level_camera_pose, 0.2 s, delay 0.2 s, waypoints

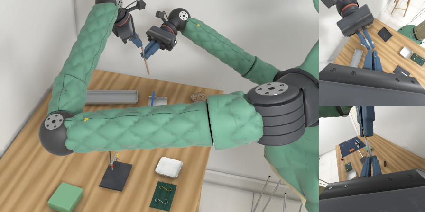R -26 924 1445, -61 33 -72, -77 -1 64, 7. L -51 859 1420, 45 85 27, 16 22 -96, 3. Camera 2053, 2 63 78, 100 -3 0
R494731611439533428423499564007 L487715605545585527516522404003

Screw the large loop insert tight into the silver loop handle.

R493731611440534428423498564000 L488714607538592507434532432004
